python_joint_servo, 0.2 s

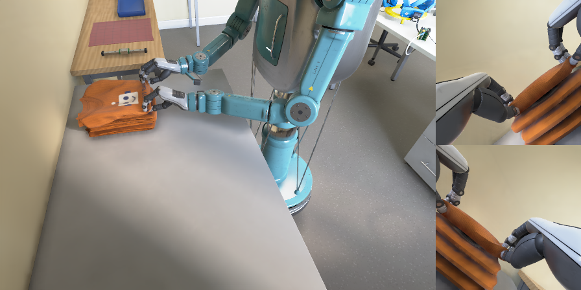R joints 18 14 -45 85 -83 -36 105, 564 -77 85, 81 12 -57, 57 3 82, 1, tips 14 43 122, 21 58 125, 4 59 126. L joints 16 13 -39 85 -89 -28 108, 568 83 85, 81 -16 -56, -56 6 -83, 2, tips 19 -37 125, 21 -55 127, 4 -53 126. Torso joints 350. Base. Camera 525 844 652, -18 -68 -72, -97 25 0
right.servo_j([0.312, 0.250, -0.788, 1.487, -1.448, -0.625, 1.839])
right.gripper.move(0.001)
right.move_thumb(0.014, 0.043, 0.122)
right.move_index(0.021, 0.058, 0.125)
right.move_middle(0.004, 0.059, 0.126)
left.servo_j([0.272, 0.232, -0.681, 1.483, -1.552, -0.485, 1.893])
left.gripper.move(0.002)
left.move_thumb(0.019, -0.037, 0.125)
left.move_index(0.021, -0.055, 0.127)
left.move_middle(0.004, -0.053, 0.126)
torso.move(0.350)
base.move(0.000, 0.000, 0.000)

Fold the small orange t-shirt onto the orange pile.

right.servo_j([0.307, 0.252, -0.803, 1.465, -1.497, -0.640, 1.900])
right.gripper.move(0.000)
right.move_thumb(0.018, 0.065, 0.112)
right.move_index(0.019, 0.041, 0.118)
right.move_middle(0.004, 0.049, 0.121)
left.servo_j([0.271, 0.240, -0.704, 1.463, -1.609, -0.510, 1.962])
left.gripper.move(0.000)
left.move_thumb(0.019, -0.069, 0.111)
left.move_index(0.019, -0.032, 0.116)
left.move_middle(0.005, -0.042, 0.120)
